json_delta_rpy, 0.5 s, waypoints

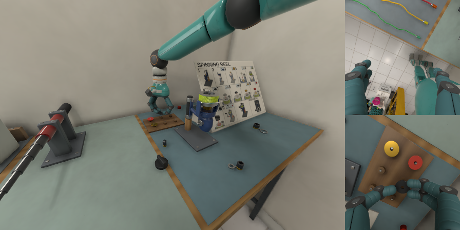R 564 -389 37, 1 1 -100, 97 23 1, 19, tips 0 -20 130, 12 16 130, -12 16 131. L 291 342 337, 1 0 -100, 10 -100 0, 126, tips 0 75 145, 12 -74 147, -12 -74 147. Base. Head -46 26. Camera 173 -66 272, 63 -65 -43, -72 -70 0

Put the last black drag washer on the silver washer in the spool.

{"right": {"position": {"x": -14.4, "y": 1.0, "z": 108.9}, "rotation": {"roll": 0.1, "pitch": 0.0, "yaw": 0.0}, "grip": 0.03, "thumb": {"thumb_x": 0.0, "thumb_y": 5.5, "thumb_z": -3.5}, "index": {"index_x": 0.0, "index_y": -4.5, "index_z": -1.5}, "middle": {"middle_x": 0.0, "middle_y": -4.5, "middle_z": -1.5}}, "left": {"position": {"x": -0.3, "y": 0.1, "z": 0.1}}, "base": {"forward": -0.1, "left": 0.0, "turn_left": 0.0}}
